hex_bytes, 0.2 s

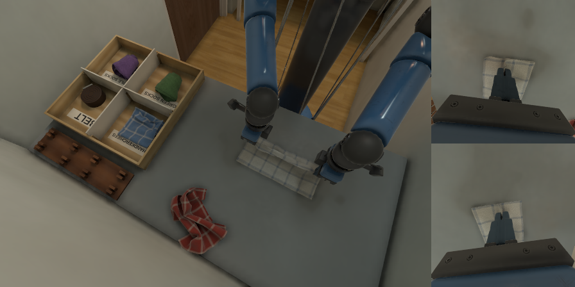R 94 672 286, 0 100 0, 50 0 86, 2. L 298 672 168, 1 100 1, -50 1 -86, 2. Base. Camera 731, -4 93 37, 100 4 0

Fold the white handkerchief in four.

8058608A480C809801FFF7FB7A78A8800800800FFF800800800
